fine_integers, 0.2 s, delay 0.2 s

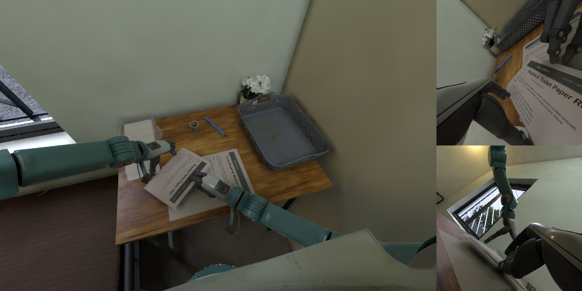R 427 -15 42, 58 56 -59, 43 41 80, 7, tips 16 31 124, 16 63 125, 7 44 74. L 539 77 36, 9 7 -99, -64 77 -1, 96, tips 16 10 124, 20 -99 126, 4 -104 125. Camera 127 -19 641, 58 -15 -80, -26 -97 0
42735,-1536,4245,9932,23269,11769,741,1560,3074,12423,1562,6279,12522,652,4351,7394,53939,7712,3631,-10297,28479,536,9600,1618,1014,12366,2047,-9933,12622,439,-10367,12549

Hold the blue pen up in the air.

40262,-3487,4978,9920,23262,11784,1308,1508,2654,12422,1473,6702,12546,649,4354,7419,53986,7711,8390,-10304,28486,534,9600,1545,874,12407,2095,-10264,12559,369,-10370,12549
